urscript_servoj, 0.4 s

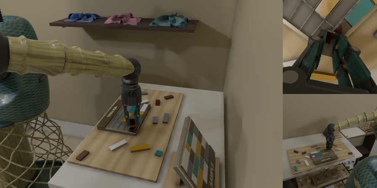R joints 121 42 52 113 -74 -68 -45, 681 -178 72, 0 0 -100, 97 26 0, 22. Torso joints 587. Base. Camera 835 -987 617, -12 88 -46, 99 13 -2
servoj([2.1202, 0.7372, 0.9104, 1.9770, -1.2881, -1.1797, -0.7801])
rq_move(204)
set_torso([0.587])
set_base([0.000, 0.000, 0.0000])

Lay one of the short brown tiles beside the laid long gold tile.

servoj([2.1631, 0.7439, 0.8630, 2.0784, -1.2945, -1.1373, -0.3098])
rq_move(215)
set_torso([0.588])
set_base([0.000, 0.000, 0.0001])
